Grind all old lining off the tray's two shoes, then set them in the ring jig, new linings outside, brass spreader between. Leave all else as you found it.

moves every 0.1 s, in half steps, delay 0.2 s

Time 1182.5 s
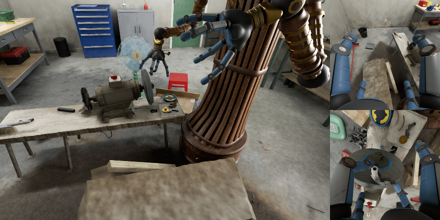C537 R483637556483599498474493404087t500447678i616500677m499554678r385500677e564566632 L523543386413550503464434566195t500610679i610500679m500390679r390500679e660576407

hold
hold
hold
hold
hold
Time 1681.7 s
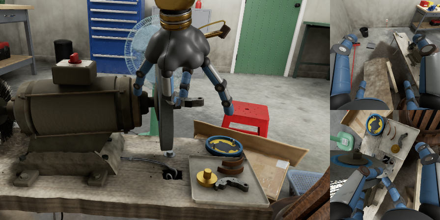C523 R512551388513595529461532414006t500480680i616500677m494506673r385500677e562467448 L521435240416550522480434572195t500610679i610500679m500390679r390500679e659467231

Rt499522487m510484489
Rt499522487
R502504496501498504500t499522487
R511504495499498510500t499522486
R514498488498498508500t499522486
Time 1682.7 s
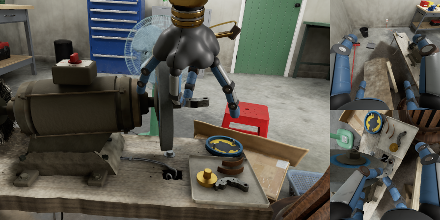C523 R515550384508595529460530413006t500481679i616500677m496507673r385500677e564467449 L521435240416550522480434572195t500610679i610500679m500390679r390500679e659467231

hold
hold
hold
hold
hold
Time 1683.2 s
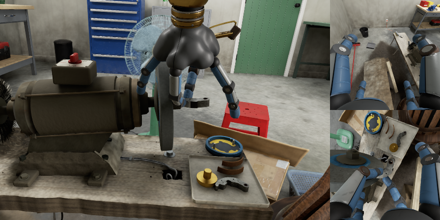C523 R515550384508595529460530413006t500481679i616500677m496508673r385500677e564467449 L521435240416550522480434572195t500610679i610500679m500390679r390500679e659467231

hold
R510466486e500494514
R523434480498496501500e500490522
R529428490492474498500e500470550
R536438507484450494500t499521487m506482488e497446583
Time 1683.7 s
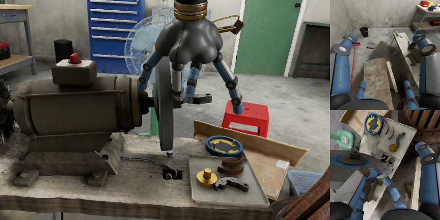C523 R517542382507596528461529412006t500481679i616500677m496508673r385500677e564467450 L521435240416550522480434572195t500610679i610500679m500390679r390500679e659468231

R538450521481434493500e494426604
R537458523481428496500e495414609
R535462525480426499500
R536462526481426500500e539424596
R536462526483424504500e589452580
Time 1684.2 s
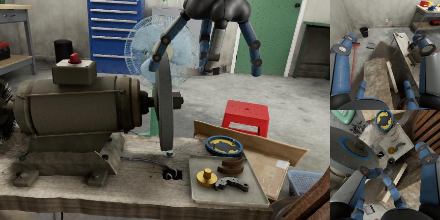C523 R527528387496599513518513403006t500481679i616500677m496508673r385500677e562448473 L521435240416550522480434572195t500610679i610500679m500390679r390500679e659467231

R534464523487430506500e611468566
R522478515493458504500e577478540
R507494503
R498502497m505482488
hold
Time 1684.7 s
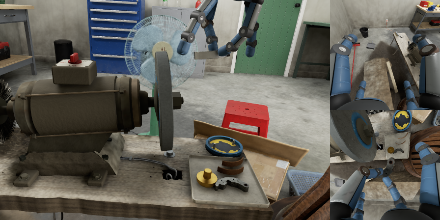C523 R534521391489599499561506421006t500481679i616500677m496508673r385500677e578442486 L521435240416550522480434572195t500610679i610500679m500390679r390500679e659467231

hold
R501500497500500500500
R505512497499516498500
R514536500496546498500
R520554501495566496500
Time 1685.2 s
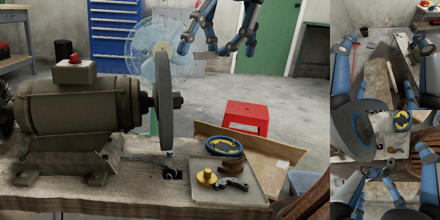C523 R534522391490600500557505418006t500481679i616500677m496508673r385500677e580443485 L521435240416550522480434572195t500610679i610500679m500390679r390500679e659467231

R523558502495572496500
R524556501495574496500
R524556501495574496500m504482488
R523556502497572495500e582528465
R523558502497572495500e574524463
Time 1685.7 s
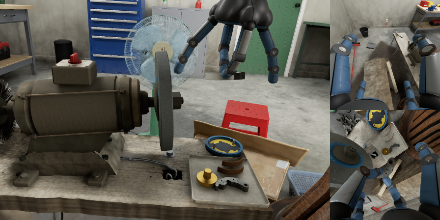C523 R540537392494600499494499400006t500481679i616500677m496508673r385500677e605457474 L521435240416550522480434572195t500610679i610500679m500390679r390500679e659467231

R523558502498572497500e575520460
R521558503498572497500e572518457
R520564506499572496500e566518454
R517576511499572496500e559518451
R507588522499564496500e547516455
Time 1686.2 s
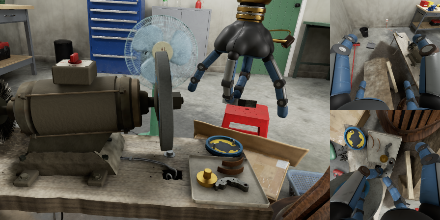C523 R547554393497600500431498427006t500481679i616500677m495508673r385500677e623464461 L521435240416550522480434572195t500610679i610500679m500390679r390500679e659467231

R495598532501548497500e525514462
R484602537501530497500e504514473
R474600544m503482488
R469596544
R470592539
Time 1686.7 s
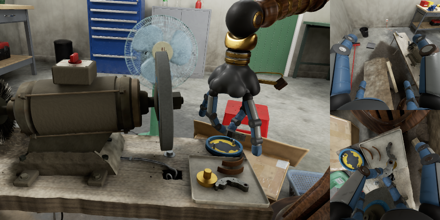C523 R545580402501600500409501459006t500481679i616500677m495508673r385500677e626470450 L521435240416550522479434572195t500610679i610500679m500390679r390500679e659467231

R475582528
R479570512
R486548500
R494520499501500502500
hold
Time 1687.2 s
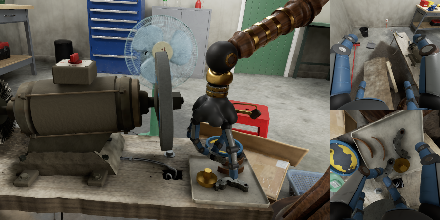C523 R539601409501600500409500459006t500481679i616500677m495508673r385500677e619475442 L521435240416550522479434572195t500610679i610500679m500390679r390500679e659467231

hold
hold
R498512497
R498522497t501521487m502482488
R496526498
